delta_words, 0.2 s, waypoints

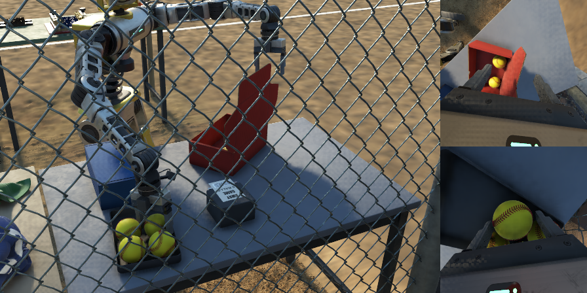R -183 884 1144, 10 99 -10, 87 -13 -48, 89. L 192 631 1785, 4 99 -12, 91 -9 -41, 90. Base. Camera 926, 0 47 88, 100 0 0

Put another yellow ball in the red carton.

R tipaway 0 close 26 L right 0 B500500500
